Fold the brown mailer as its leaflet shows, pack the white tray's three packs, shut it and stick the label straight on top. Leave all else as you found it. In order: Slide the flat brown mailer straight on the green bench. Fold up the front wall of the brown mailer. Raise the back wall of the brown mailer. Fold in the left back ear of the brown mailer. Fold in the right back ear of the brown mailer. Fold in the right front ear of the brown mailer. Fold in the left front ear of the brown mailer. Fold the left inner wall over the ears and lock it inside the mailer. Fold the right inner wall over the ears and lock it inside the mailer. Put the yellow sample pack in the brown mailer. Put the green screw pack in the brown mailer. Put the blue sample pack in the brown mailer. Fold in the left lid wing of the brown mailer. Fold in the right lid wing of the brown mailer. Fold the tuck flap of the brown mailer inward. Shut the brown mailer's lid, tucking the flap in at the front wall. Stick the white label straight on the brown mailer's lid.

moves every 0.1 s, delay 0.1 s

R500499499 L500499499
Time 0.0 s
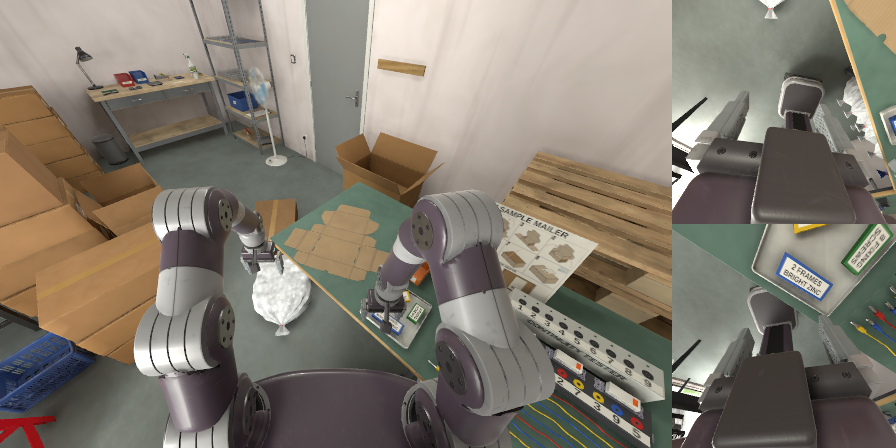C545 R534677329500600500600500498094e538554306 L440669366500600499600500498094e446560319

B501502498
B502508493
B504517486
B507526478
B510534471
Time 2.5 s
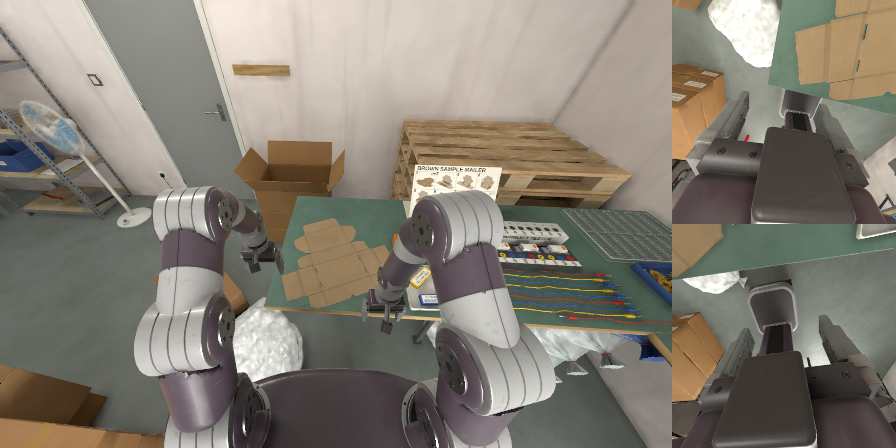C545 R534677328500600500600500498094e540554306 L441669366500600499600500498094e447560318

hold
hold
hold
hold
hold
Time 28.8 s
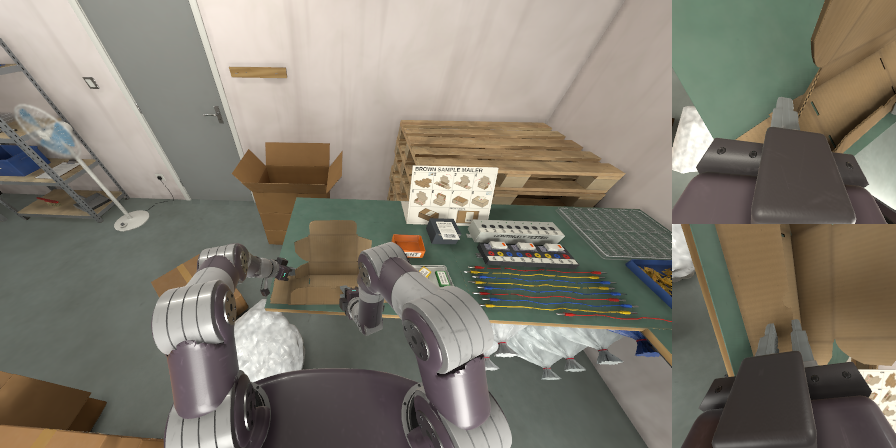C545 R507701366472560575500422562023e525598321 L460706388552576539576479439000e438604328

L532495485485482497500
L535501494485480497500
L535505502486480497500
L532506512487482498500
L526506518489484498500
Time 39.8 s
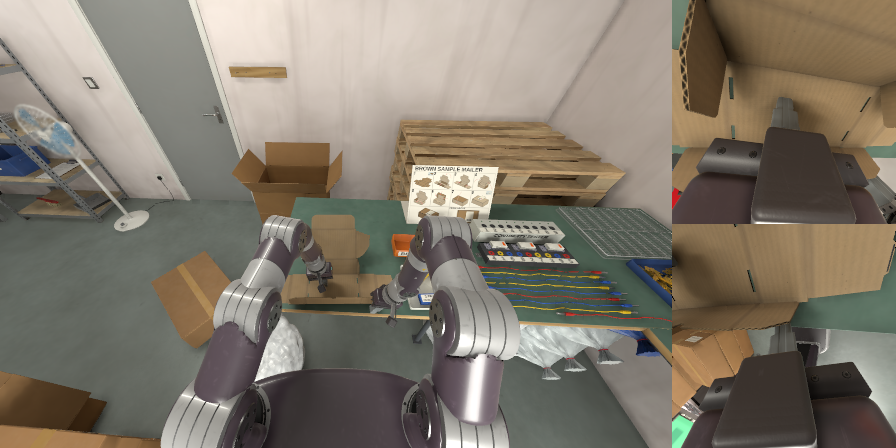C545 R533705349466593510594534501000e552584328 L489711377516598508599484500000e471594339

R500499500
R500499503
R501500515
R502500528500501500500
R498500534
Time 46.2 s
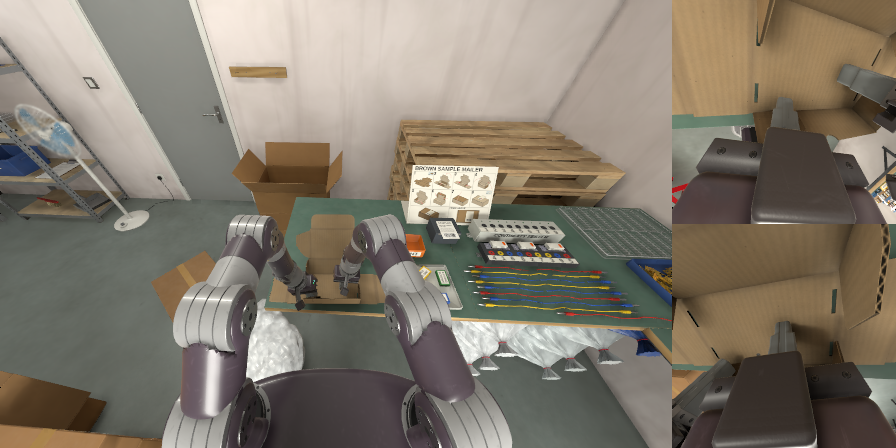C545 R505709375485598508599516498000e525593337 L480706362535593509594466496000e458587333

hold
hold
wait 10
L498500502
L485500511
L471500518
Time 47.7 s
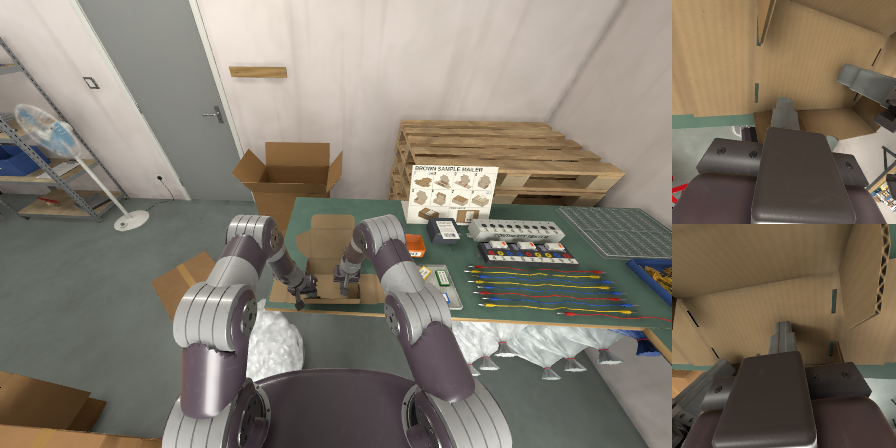C545 R505709375485598508599516498000e525593337 L480707362535593509594465496000e457587334

L461500512
L456499502500500501500
L453497502499500507500
L451495507497500512500
L450494511496500515500
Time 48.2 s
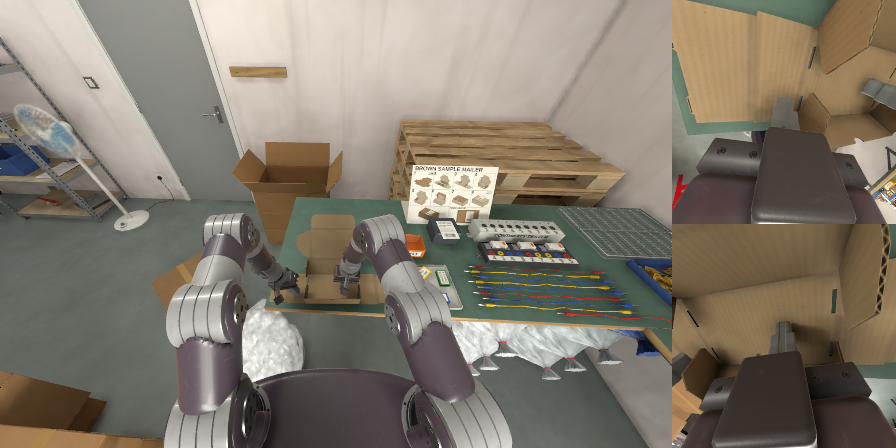C545 R506709375485598508599515499000e525593337 L460706367532594508595468496000e444587336

L448494512496500516500
L448495512496500517500
L451498512496499516500
L469510508497499512500
L488521505498500507500
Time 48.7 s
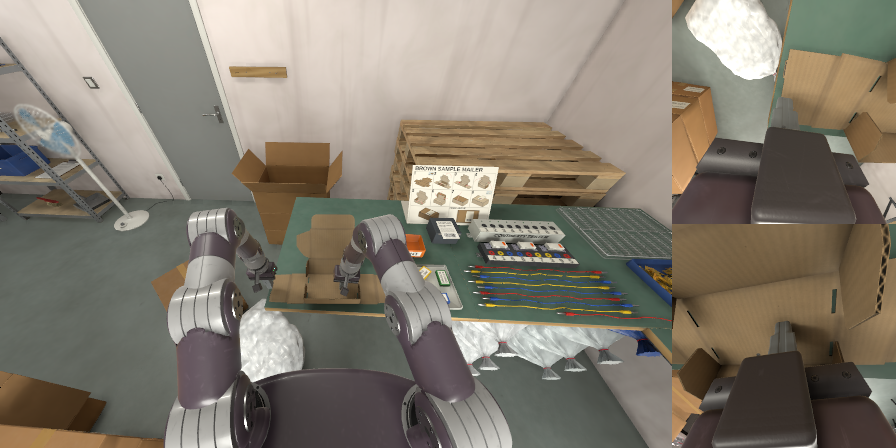C545 R506709375485598508599515498000e525593337 L433704373506600501600494497000e437586337

L499517502
hold
hold
hold
L503505501
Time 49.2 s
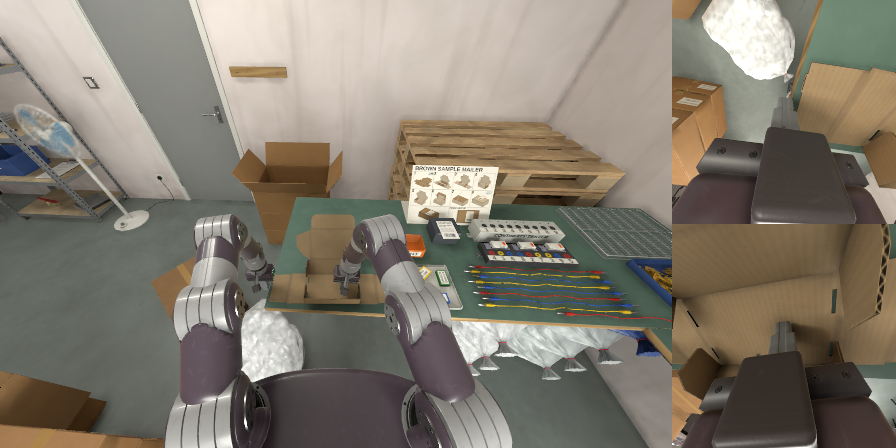C545 R506709375485598508599515498000e525593337 L430710374501600500600499497000e437592339

L505509501
L508507500
L509503500
L508502499
L507501499
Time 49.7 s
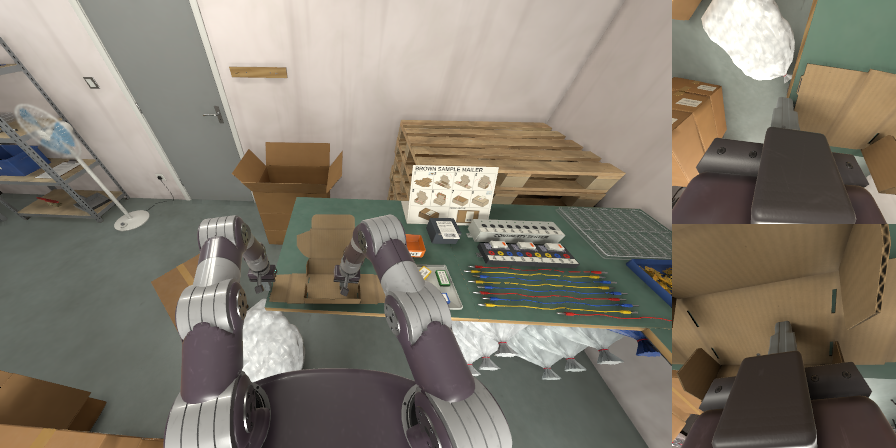C545 R506709375485598508599515499000e525593338 L432712375500600500600500497000e438594340

L505500500501500498500
L503498500502500495500
L503496500502500492500
L503493500503499489500
L505490499504499486500
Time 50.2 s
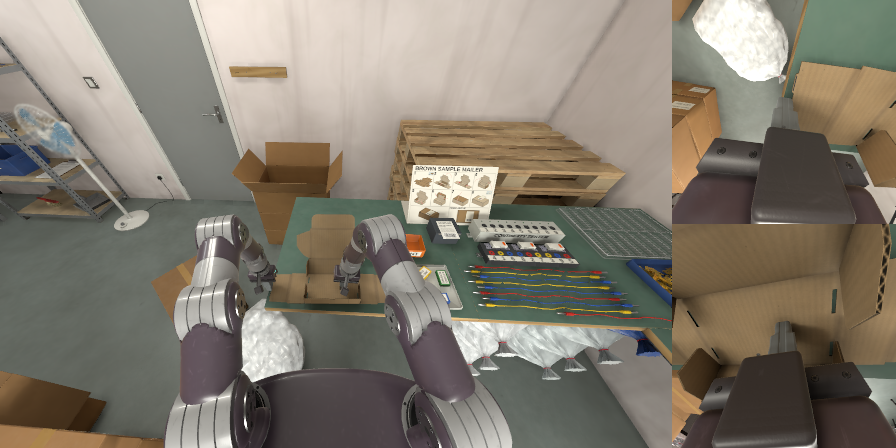C545 R506709375485599508599515499000e525592337 L433711374505600501600495497000e437593339

L507488499505499484500
L511486499505499483500
L515485499505499482500
L520485499505498480500
L524489498505498480500
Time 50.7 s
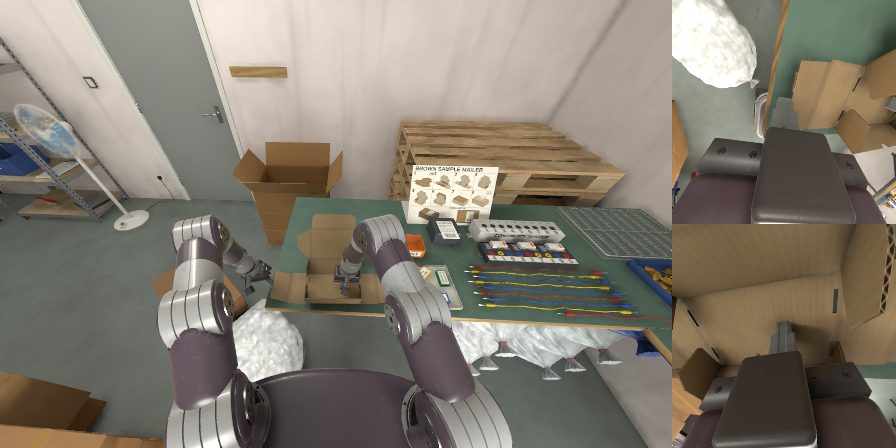C545 R506709375485599508599515499000e526593338 L437704375534593511594466497000e428590335

L524493499505498483500
L524500500504498487500
L520515500502499492500
Re499507501 L517526499500500497500e503522511
L516517498498501503500
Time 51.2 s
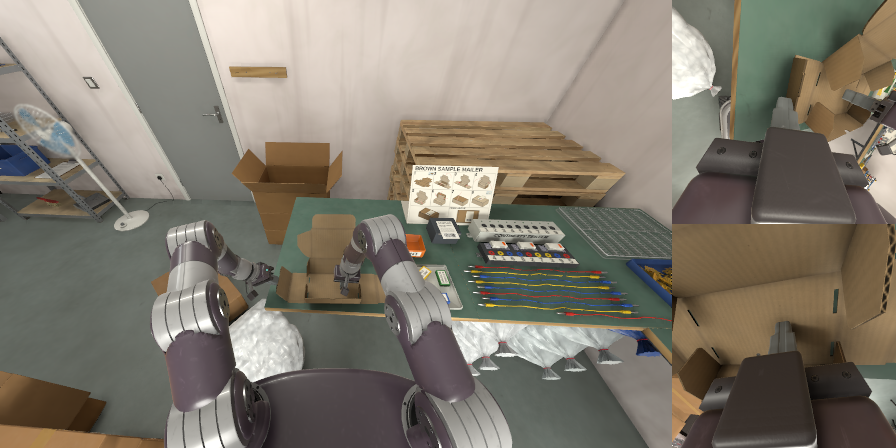C545 R506709375485599509599515499000e525593338 L446703375556581519582443497000e425594335

L516504499497501508500
L510484501497502512500
L512479498496502515500
L515478499495502518500
L519478499494502519500
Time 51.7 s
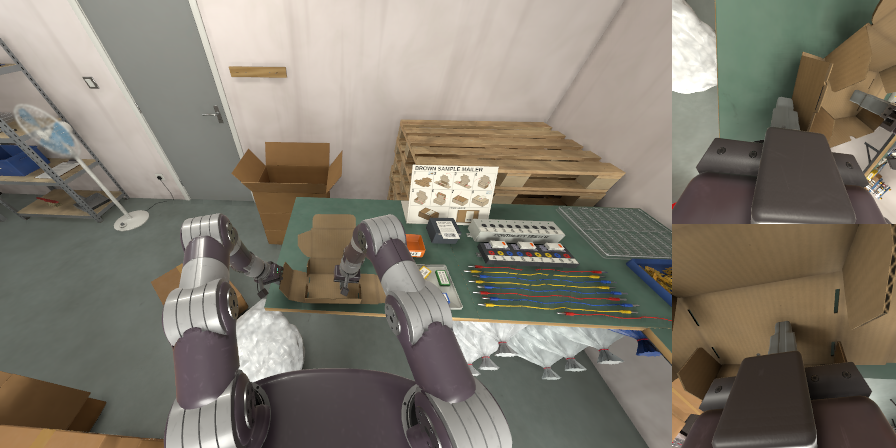C545 R506709375485599508599515499000e525592337 L453702374544589514590456497000e434588337

L524479500493502519500
L527480500494501519500
L527480500494501519500
L525481501494501518500
L523491501497500512500
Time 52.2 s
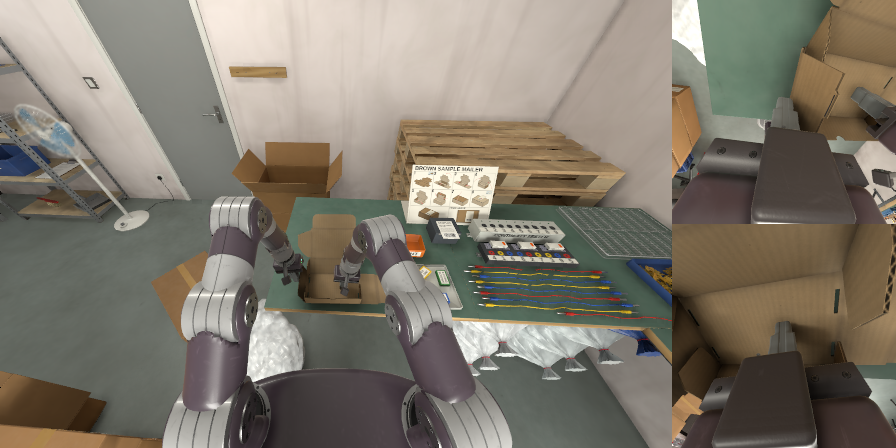C545 R506709375485599508599515499000e525593337 L464691373511599503599489497000e455575334

R500507499 L521502501
R500501499 L513505500
R500494499 L504503500500500500500
R500487499 L500501500
R500483498
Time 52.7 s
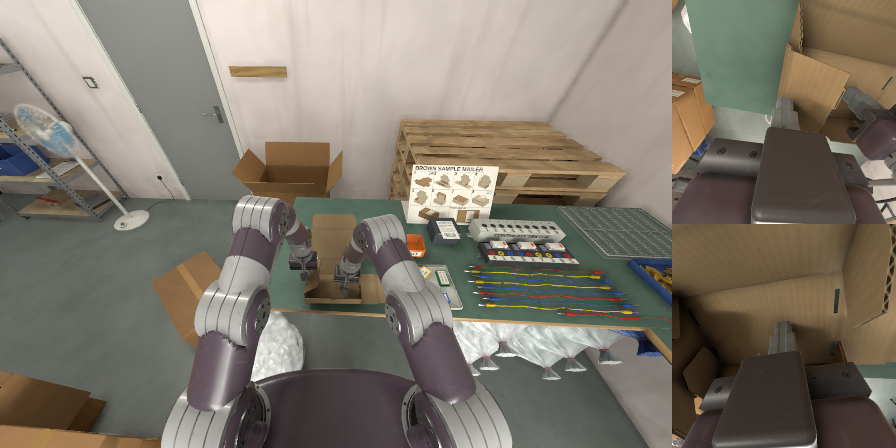C545 R506708374485599508599515499000e525591336 L472690372500600500600500497000e465575332

R500488498
hold
hold
hold
R502478499500500500540
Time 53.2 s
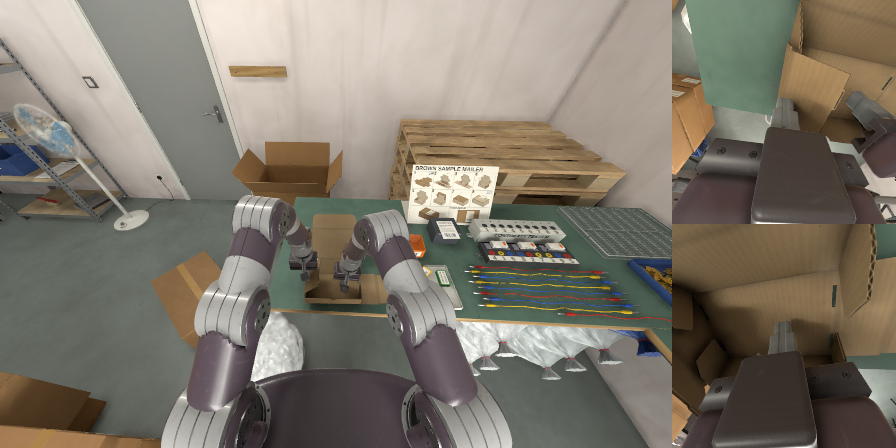C545 R506703374485598509599515498000e525587335 L473690372501600500600499497000e465575332

R504458499500497500540
R509457500502484497540
R514469501503470494540
R518483503503460493540
R519493503503455492521
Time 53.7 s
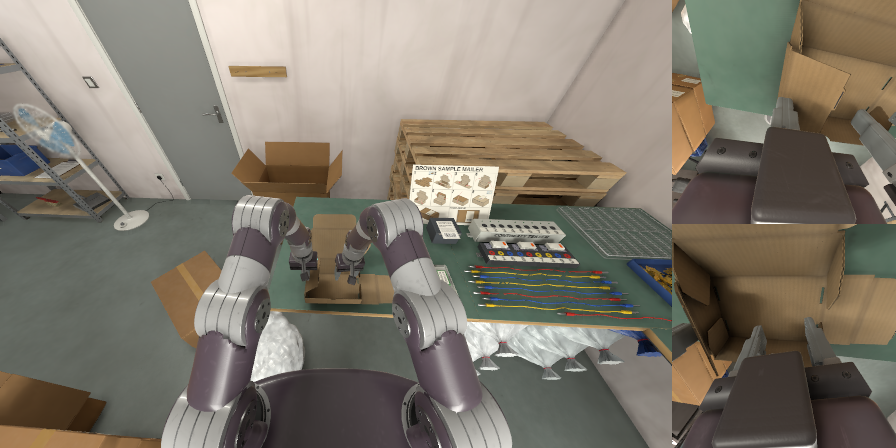C545 R509688374487599508597511521072e528576330 L473690372501600500600499497000e465575332

R519498502503453492500
R519498502503452492500
R519498502502452492500
R518500502501454493500
R516505502500460494500
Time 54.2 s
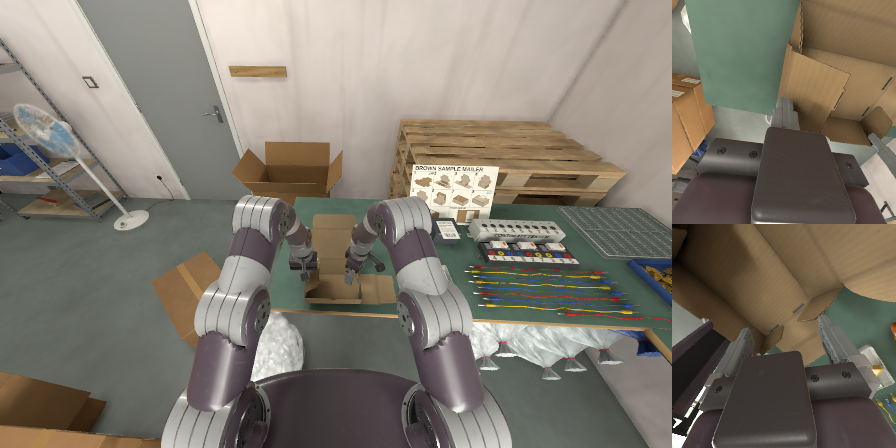C545 R519686376495600506548497588093e531575330 L473690372501600500600499497000e465575332

R513511501499468495500
R507514500500482497500
R502513499
R500508499
hold
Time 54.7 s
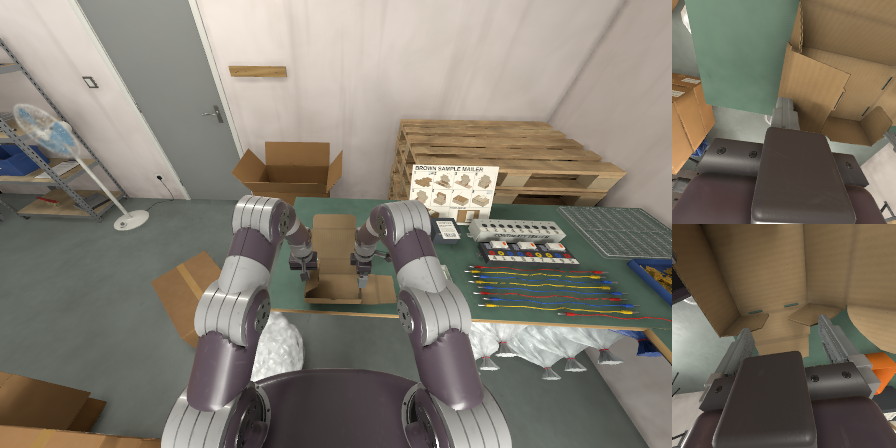C545 R524691377500600505503495600093e533579333 L473690372501600500600499497000e465575332

hold
R501504497498500500500
hold
hold
R500505496499501500494
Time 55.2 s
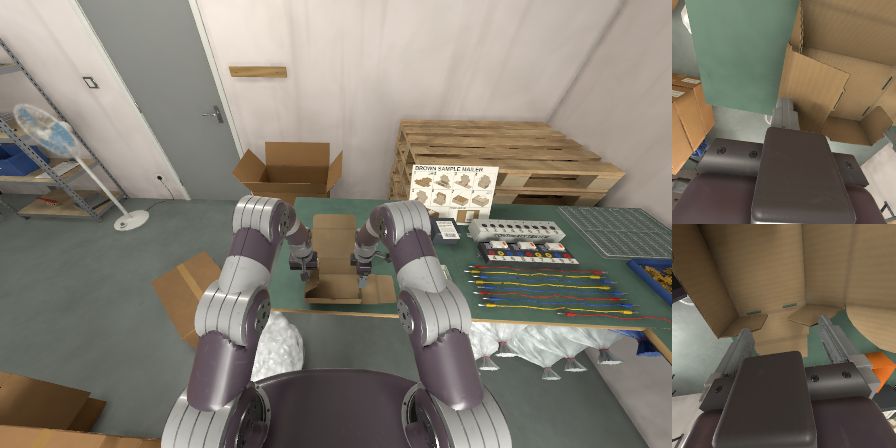C545 R524691377500600506503494600093e533579333 L473690373501600500600499497000e465575333

R500506494
R500506494499501500494
R500506494
R500506495499500499494
hold
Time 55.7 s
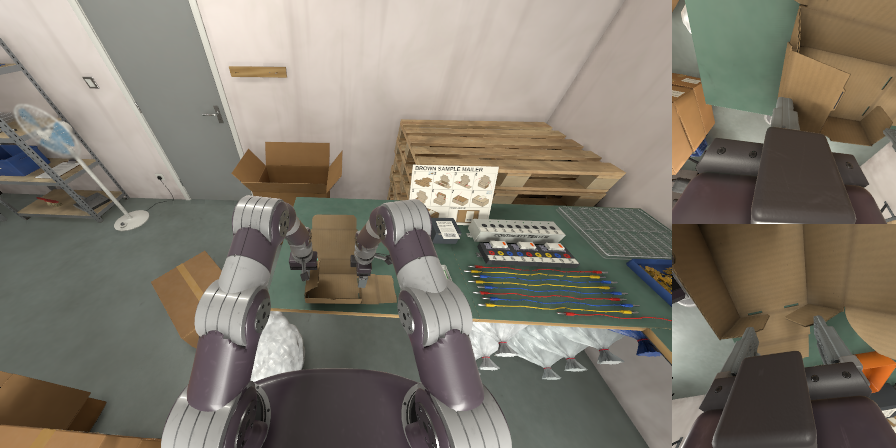C545 R524691377500600508503492600081e533578333 L473690373501600500600499497000e465575333

R500506495498501500494
R500507494
R501506495499501500494
R501507495
R500507495498500500494
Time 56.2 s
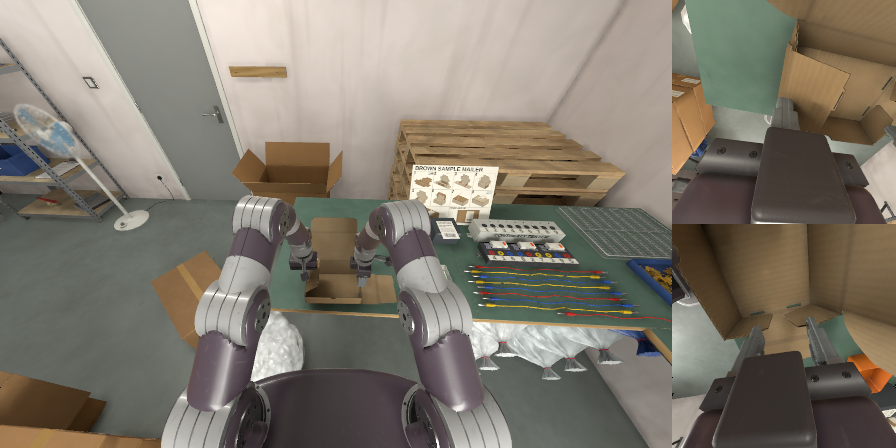C545 R524692375500600509503491600061e532578332 L473690373501600500600499497000e465575333

R500507495
R500507495498501500494
R501508495497501500500
R501508495497501500494
R501509495496501500500
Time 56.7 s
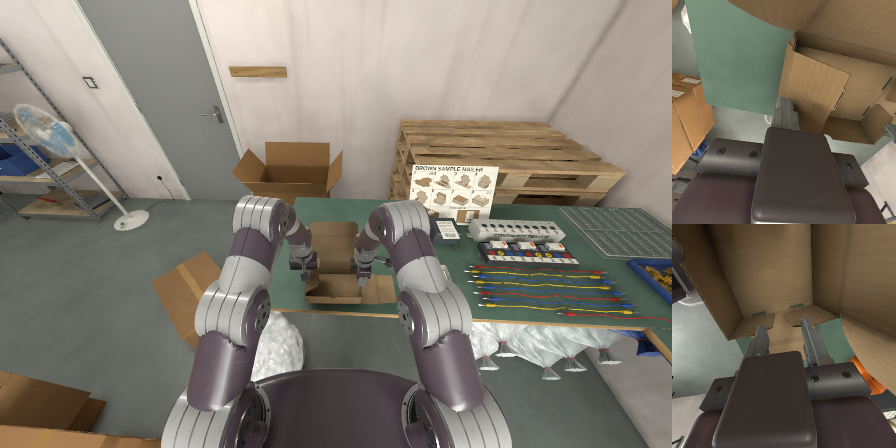C545 R524693374500600508503492600048e532578333 L473690373501600500600499497000e465575333

R500509495496501500494
R500510495495500500500
R500509496494500500494
R501511495493501500500
R501510496494501500500
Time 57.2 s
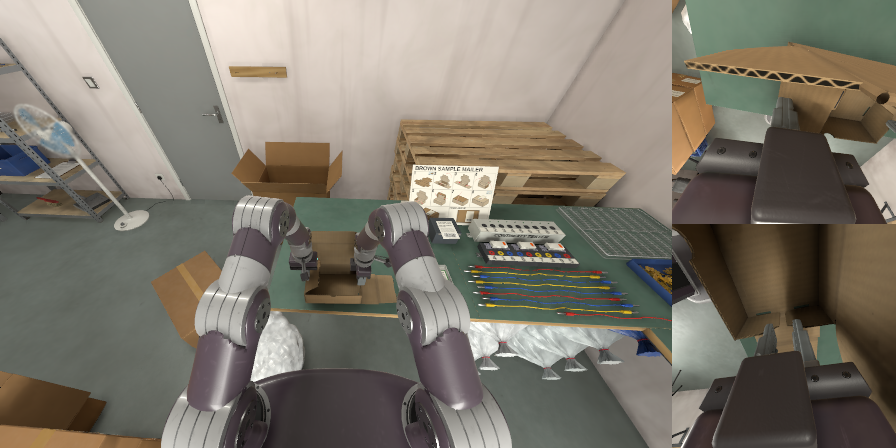C545 R524694373500600501503499600026e532581334 L473690373500600500600500497000e465575333

R501510496495501500500
hold
hold
hold
L499503505505500499540
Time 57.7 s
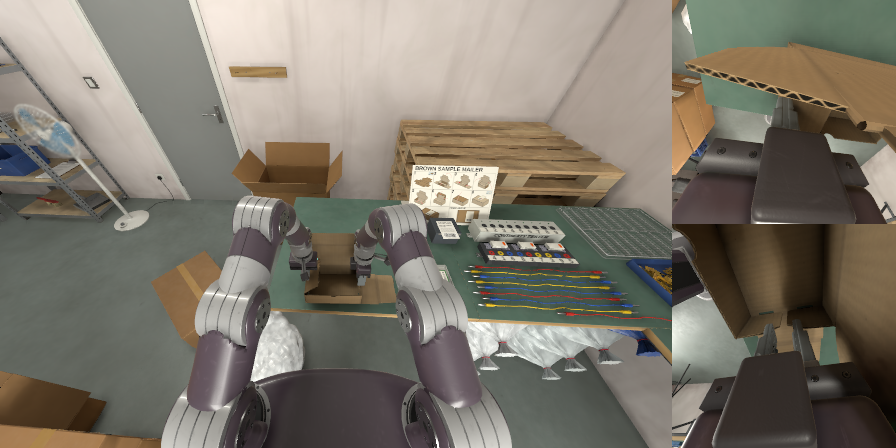C545 R524695373500600496503504600026e533583335 L473690373500600500600500497000e465575333

L498505510510500498540
L503507514515500497540
L508509515517500497528
L509509511515500497500
L505509507513500499500
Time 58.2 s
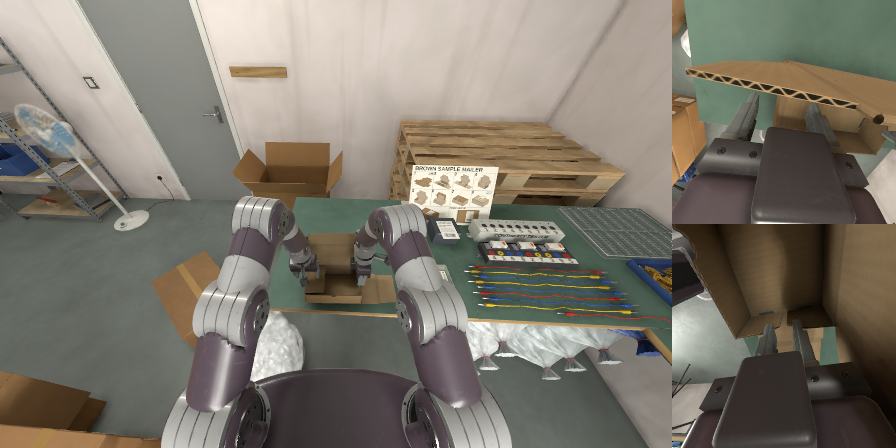C545 R524695373500600496503504600025e533583335 L474693378505598519600496496068e465576333

L506509505511501499500
Re499507504 L507511504510501498500e502513496
Re499506504 L502516505514501497500e498519497
L495520505517500498500
L489519505517500500500
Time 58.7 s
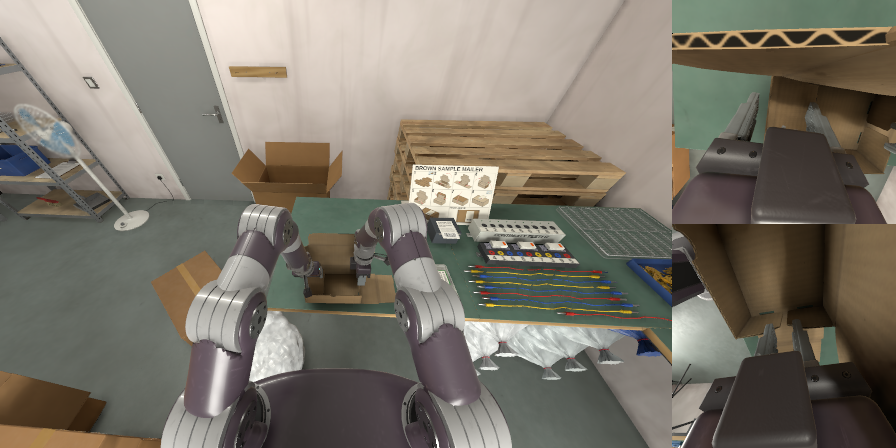C545 R524695373500600495503505600025e533582336 L476699381509591540600493494068e466581333

L487516504514499502500
L491510502
L496504500502499502500
hold
hold
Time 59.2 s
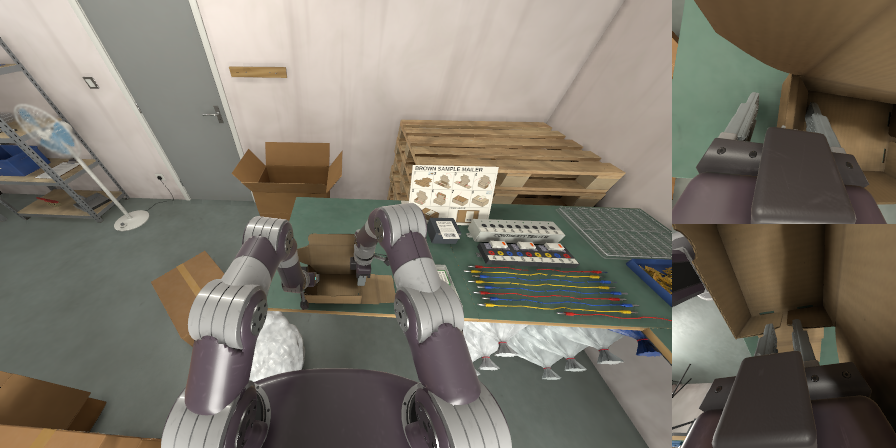C545 R524695373500600495503505600025e533582336 L472706382508582557600494494068e465590335

R501506498 L501500500502498501460
R501503499 L501500499503497502460
R501503499 L500500499503497503460
L498500499501498504470
R500504498499500500497
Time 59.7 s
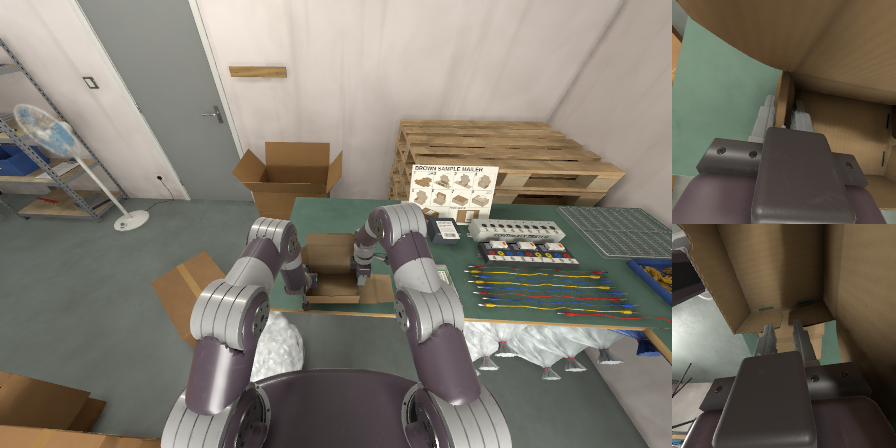C545 R524694373500600495503505600027e532582335 L472706382505580560600497497026e467591334

L500501500500500503500
hold
R501503498500501500500
L501501500
hold
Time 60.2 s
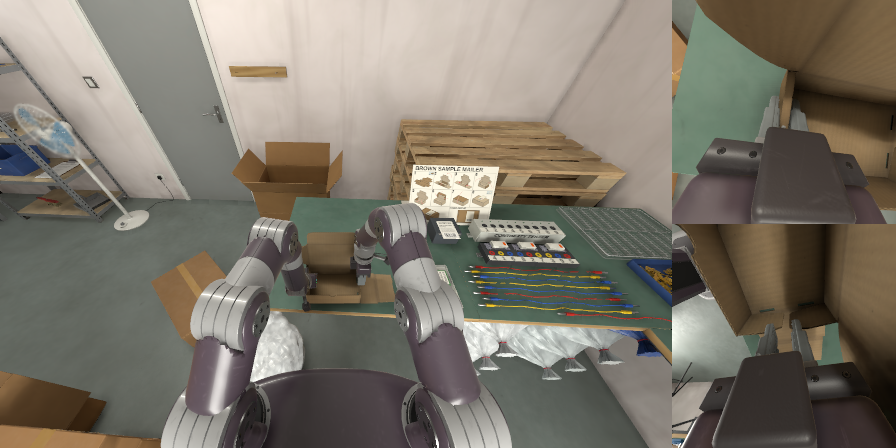C545 R524695373500600494503506600023e533583335 L472705381503580560600498497016e467591334

hold
L501501500500500502510
L501502500500500502509
hold
hold
L500499500
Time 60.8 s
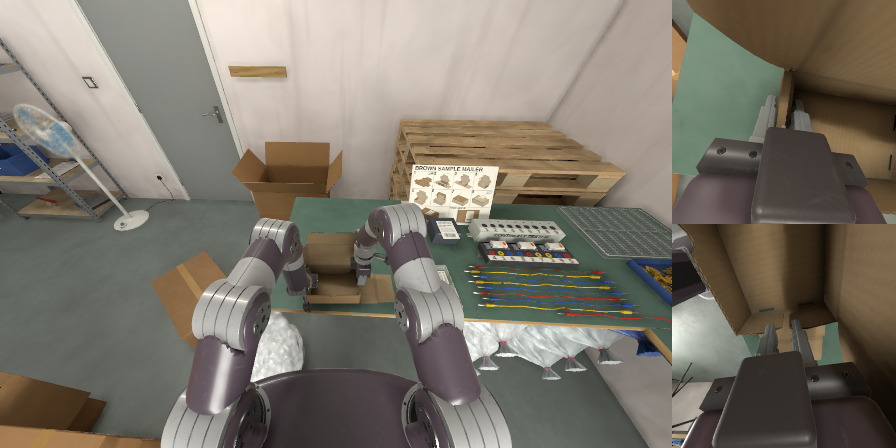C545 R524695373500600494503506600023e532582335 L472706381502580560600500497025e468591334

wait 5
L499500499
hold
hold
hold
L499499499500500500475
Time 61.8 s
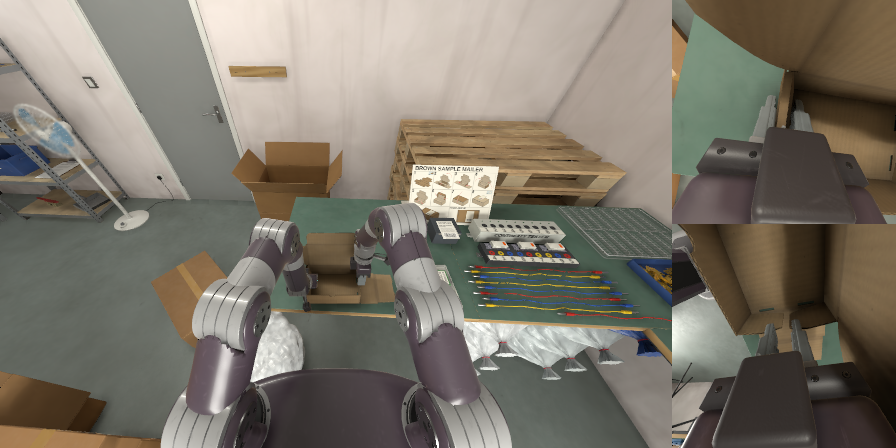C545 R524695373500600494503506600023e532582335 L472706381502580560600500497025e468591334

L499498499
hold
hold
hold
hold
hold
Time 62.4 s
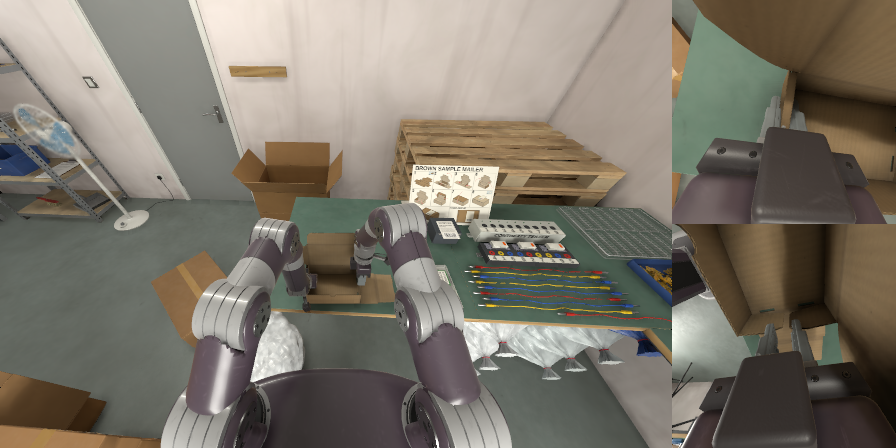C545 R524695373500600494503506600023e533582335 L471706381501580560600500498013e468591334

R508494499500501500497 L500502499500501501507
R518486499 L499506499500501502500
R533487499500500500497 L499508498500500505500
R543495499500503500500 L498512498500500507500
R542503499501521499497 L498514498500500507507
